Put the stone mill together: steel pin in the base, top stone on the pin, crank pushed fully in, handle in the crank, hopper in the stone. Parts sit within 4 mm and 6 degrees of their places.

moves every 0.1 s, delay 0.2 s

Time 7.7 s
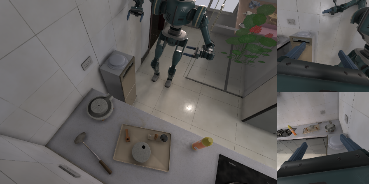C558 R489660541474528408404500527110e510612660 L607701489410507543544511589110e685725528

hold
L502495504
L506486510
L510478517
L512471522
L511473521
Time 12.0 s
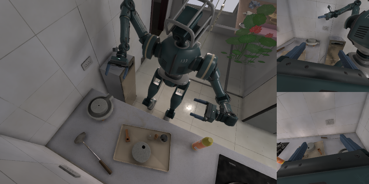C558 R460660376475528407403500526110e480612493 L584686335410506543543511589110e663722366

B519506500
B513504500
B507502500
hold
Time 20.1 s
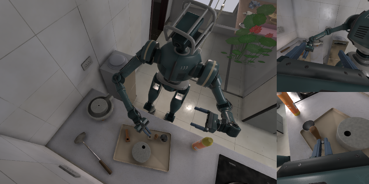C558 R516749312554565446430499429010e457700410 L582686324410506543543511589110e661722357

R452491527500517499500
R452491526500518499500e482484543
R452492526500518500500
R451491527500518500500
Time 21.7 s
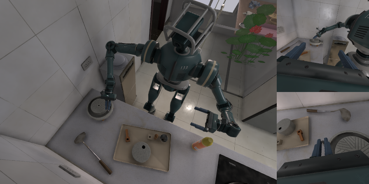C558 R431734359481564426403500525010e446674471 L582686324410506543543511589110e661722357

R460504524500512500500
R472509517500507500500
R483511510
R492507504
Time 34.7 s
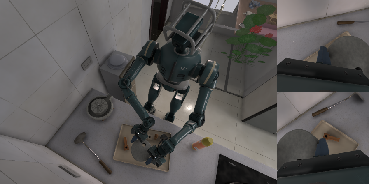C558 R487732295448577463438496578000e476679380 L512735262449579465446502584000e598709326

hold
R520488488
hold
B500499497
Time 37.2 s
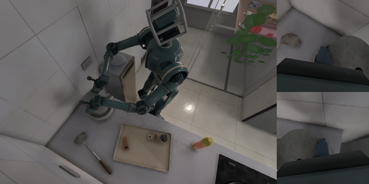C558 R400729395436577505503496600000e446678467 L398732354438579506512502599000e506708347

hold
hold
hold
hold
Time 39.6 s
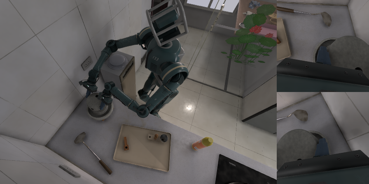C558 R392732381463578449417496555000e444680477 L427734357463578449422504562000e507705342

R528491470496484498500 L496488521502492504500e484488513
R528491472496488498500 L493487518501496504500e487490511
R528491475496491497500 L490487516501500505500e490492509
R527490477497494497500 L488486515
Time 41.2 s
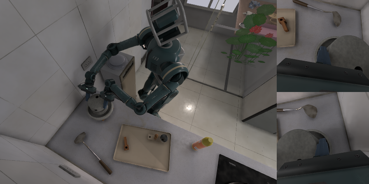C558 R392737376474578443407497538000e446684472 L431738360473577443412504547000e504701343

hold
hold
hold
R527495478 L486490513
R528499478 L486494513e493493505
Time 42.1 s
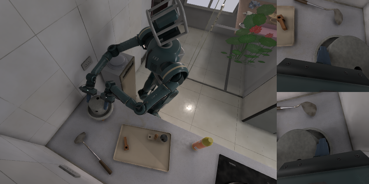C558 R392742376474577442408497538000e447686471 L431742360472577442412504547000e504700342

R512500492 L496499505e499494496
R504500497 L500500502e501495494
R499499501 L504501500e502495493
R495499503 L507501497e503495492
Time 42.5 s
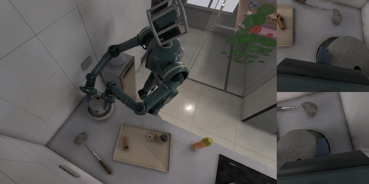C558 R393742376477577441407499536000e447687470 L430742360468576444413500549000e504697340

R494500504 L505500496
hold
hold
R500499500
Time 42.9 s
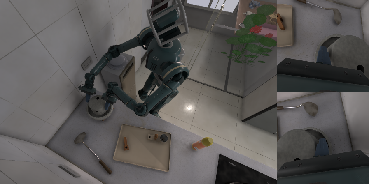C558 R391742377478577440406500534000e448688470 L433742359468576444413500550000e505696338

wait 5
R499499499
hold
hold
hold
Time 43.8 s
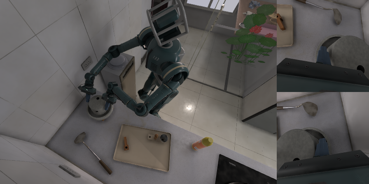C558 R391741377478577440406500534000e448687469 L433742359468576444413500550000e505696338

R503493505 L504491506e497490498
R505487510 L509482512e494482497
R505481516 L514476512500502500500e496476492
R506480517 L519479506500504500540e501474486
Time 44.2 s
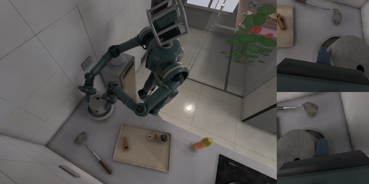C558 R392739378478577440406500534000e446686474 L434740360467576444413500550000e503692337

R506482514 L525492486499508500540e516471470
R505488510 L529507467499512500540e534482459
R502493504 L530514458500513501540e548492455
L530515457500514501532e555496459
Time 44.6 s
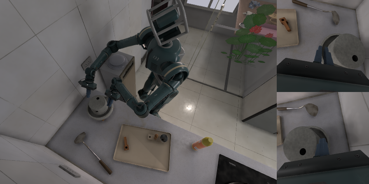C558 R394732385478577440406500534000e444682483 L443734359462576447418500558018e510682326

L530514458499514501500e559494464
L531514458499514501500e562492470
L531515458499514501500
L530515458499514501500
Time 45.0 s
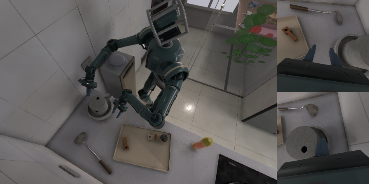C558 R394731385478577440406500534000e444682483 L456740341450574455432499574053e536680310

R500499500 L530514458499514501500
L530514458499514501500
L531514458500514501500
L531514458500514501500
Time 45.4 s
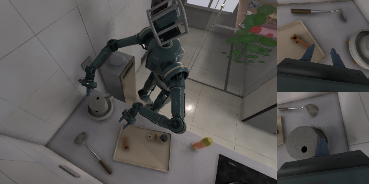C558 R394731385478577440406500534000e444682483 L469746323441573466449500586054e564676305

L531514459499514502500
L529515460499514502500
L524518462500513501500
L516519467500511501500
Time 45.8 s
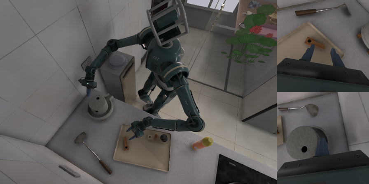C558 R394731385478577440406500534000e444682483 L483753305434572478469500595054e583671308

L504519479500507501500
L494516491
L492510498
hold
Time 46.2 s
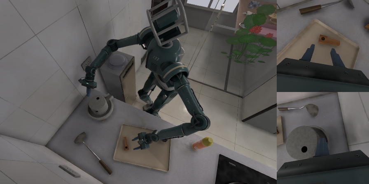C558 R394731385478577440406500534000e444682483 L489761293430571487482500598054e581672308

L499499500500500500500
L500499501
hold
hold
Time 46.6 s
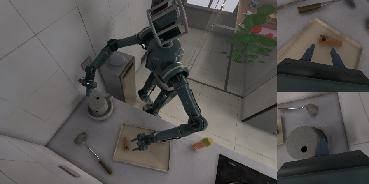C558 R394731385478577440406500534000e444682483 L487762293431571487482500598054e580672307

L500500500
hold
L499501500
L494506499
L489511497500501500500
L486515497
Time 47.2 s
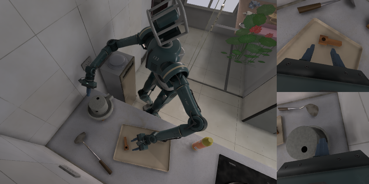C558 R394731385478577440406500534000e444682483 L487763293431571487482500598054e579673307

L486515497
L488515498
L491511498
L495506499
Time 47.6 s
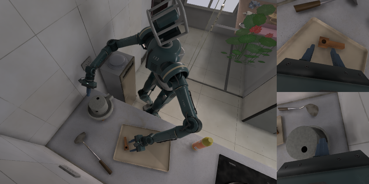C558 R394731385478577440406500534000e444682483 L481769291431571488483500598054e573679306

hold
L500500500
L500500500500500500460
L500500500500500500460
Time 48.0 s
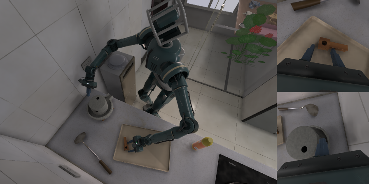C558 R394731385478577440406500534000e444682483 L479771291430571488483500598054e571680307

L500500500500500500460
L500500500500500500460
L500500500500500500490
L500500500500500500490
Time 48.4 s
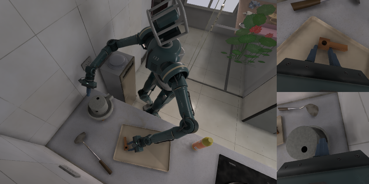C558 R394731385478577440406500534000e444682483 L479771291430571488483500598035e571680306

L500500500500500500490
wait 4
R501499501500504500500 L501494500
R503497502499508501500 L500487500e507493500
R504495503499511501500 L498479501
R505495504499514501500 L496477503
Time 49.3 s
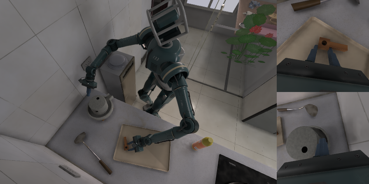C558 R395730385474576441408500540000e444681485 L479769291430571488482500598035e572679306

R507496504499517501500 L486479508500501500500
R508497505498518501500 L477485514500502500500
R507498505498518502500 L471487517500503500500
R507499505499518502500 L470487518500503500500
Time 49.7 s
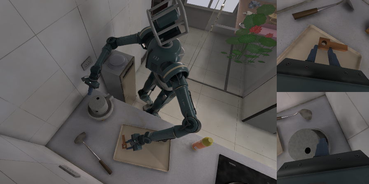C558 R397728387460574447420499560000e443679488 L474760294430571489484500599035e571675306

R508500505499518501500 L470487518500503500500
R508500506499518501500 L470487517500503500500
R508500506499518502500e500501491 L469486517500503500500
R509500506499518502500 L470487518500502500500
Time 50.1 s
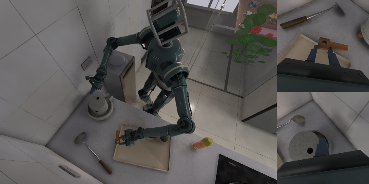C558 R401728390445572458438499579000e444681487 L461755301430571492488500599035e563676305

R509501506499519502500 L470487518500502501500e476497501
R509502506499518502500 L470486517500503501500e474495502
R509502507499518503500 L469486517500503500500e475496503
R509501507499518503500 L470487518500503500500
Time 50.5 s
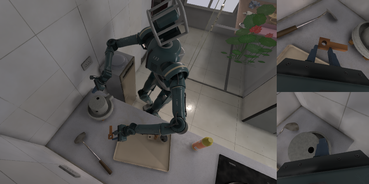C558 R404728392433570473462498592000e444682482 L447749309429571494492500600035e552675306

R510502507499518502500 L470487517500502500500
R510502507500518502500e503500482 L470487517500502500500
R510502507500518502500e502492481 L470487517500503500500
R510502507500518502500e503492479 L470487517500503500500
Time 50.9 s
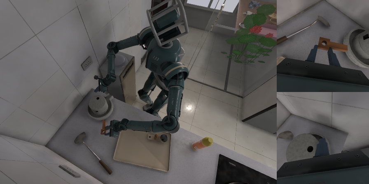C558 R409729395426567492488499599000e445684475 L434743316430571497496500600035e541674308

R510505506500517502500e504494480 L471489518500502500500
R509509504500514501500e504494480 L473492518500502501500
R505518500500509501500e504494482 L480500516500502501500
R501527497500504500500e504495485 L487507514
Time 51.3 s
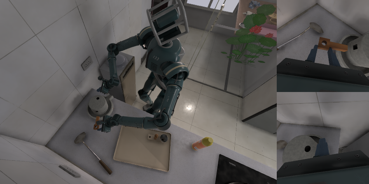C558 R413731398424564509512500599000e447681466 L421739324429571500500500600035e529673312

R499526496 L494510510500501500500
R499519496 L498509506
R500511498500500500500 L500506503
R500504499
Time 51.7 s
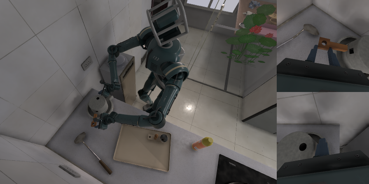C558 R413741397424564512516500599000e449681461 L418742328429571501501500600035e525675314

hold
hold
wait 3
R500499499 L501500506500499500500
R499499497 L502500513
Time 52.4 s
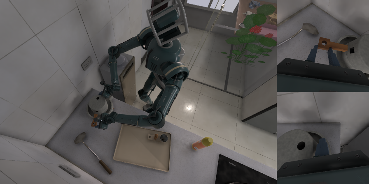C558 R413742396424564512516500599000e449682461 L418743329429571501501500600035e525676314

R499499496 L502500514
R499499497 L502500511
R499499497 L501501509
R499499496 L500501508
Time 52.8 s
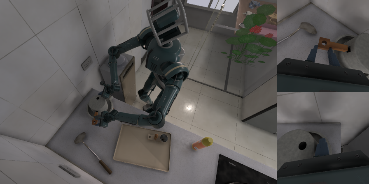C558 R412742395424564512516500599000e450682460 L418743333429571500500500600035e525677314

R499499496 L500500508
L500499509501500500500
R500500498 L500500509
hold
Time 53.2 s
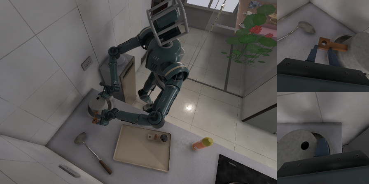C558 R412741394424564512516500599000e450682459 L419743335429571499499500600035e525678315

hold
hold
R501499495 L499500512
R502498491 L499500517
L499499520
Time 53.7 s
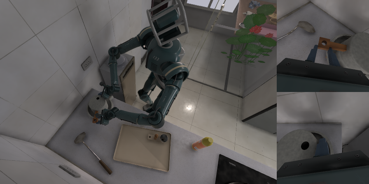C558 R412741394424564513516500599000e450682458 L419743336429571499498500600035e524678315

R502498491 L500500522
L500500523
L500500523e495499503
L500500526
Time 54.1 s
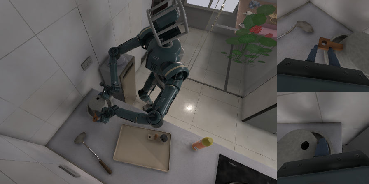C558 R412741394424564513517499599000e451682458 L418743340429571497497501600035e523679316

L499500529
L499500526
hold
hold
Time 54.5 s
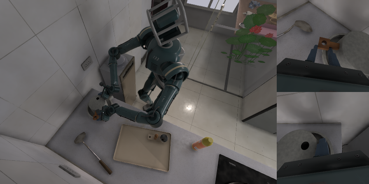C558 R412741394424564514517499599000e451682458 L418743344429571497497501600035e522679316

R504498490 L500500517502503500500
R504497489 L500500518
hold
L500500518
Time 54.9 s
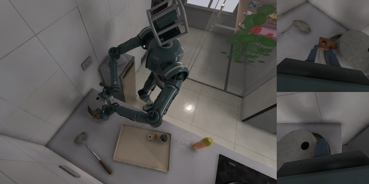C558 R412741394424564514518499598000e451682458 L418743344429571497497501600035e522679316

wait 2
R503498491 L500499513
R502499495 L500499508
R501499497 L500499505
R501499500 L500499502502503500510
R501499505 L501499501
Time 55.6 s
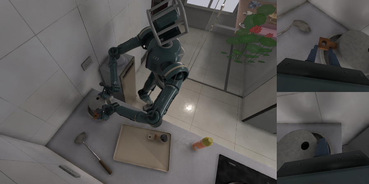C558 R412741394424564513516500599000e450682458 L418743344430571497497501600035e522679316

R502499509
R501500507
hold
hold
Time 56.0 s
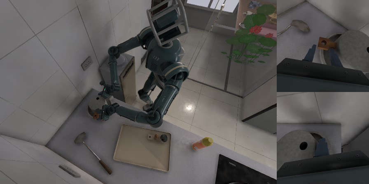C558 R413741396424564512516500599000e449682461 L419742345429571500499500600045e522679316

hold
hold
hold
R507493499 L507492500
R513485498 L513483500500501500500
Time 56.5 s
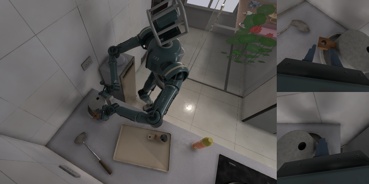C558 R413741396424564512516500599000e449682461 L419743345429571500500500600045e523679316

R518476498 L513477499500502501500
R519471499500499500500e497479500 L504479500500504501460e507486494
R512466505500494499500e492471512 L480488501501508502460e488488505
R503460512500489500500 L458498501501512504460e473494515
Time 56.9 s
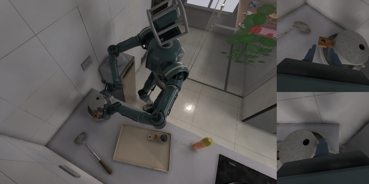C558 R420732395424564511515500599000e448676461 L423734345429570502503500600044e527674313

R497457516500485500500 L451502501500513505465
R496455517500484500500 L457504501500511505500
R496455518500484500500 L474511500500506504500
R496454518500484500500 L489520500
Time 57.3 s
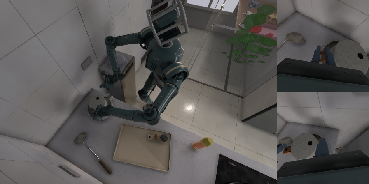C558 R420714401423564496495500600000e444663475 L404734345426566515520500598008e515674320

R496455518500484500500 L499519499500499500500
R497455517500484500500 L502511498500497500500
R497459516500485500500e508480541 L505505498500495500500e501494499
R497464514500487500500 L506502498500495500500e503491497
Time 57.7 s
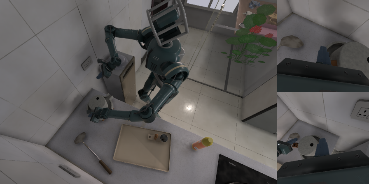C558 R418694409427564478471500596000e444653495 L402741344425565515520500598000e512678323

R498473511500490500500 L506500498500494500500
R499482507500494500500 L507501497500493500500
R499491503500497500500 L510501497500490500500
L513501497500488500500
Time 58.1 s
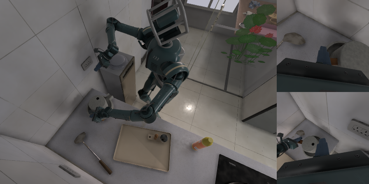C558 R417682414431564467457500590000e447648507 L405741343424564508511500599000e514677321

R500500500 L514501497500487500500
L514501497500487499500e508508496
L514501498501487499500e506506497
L514501499501487500500e506508498
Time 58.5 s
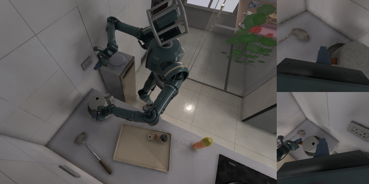C558 R417681414431564466456500590000e447648508 L410741342424564494493500600000e519682319

L514501500500487500500e504509500
L515502501500487500500e501506501
L514501501500487500500e499505502
L514502502500487499500
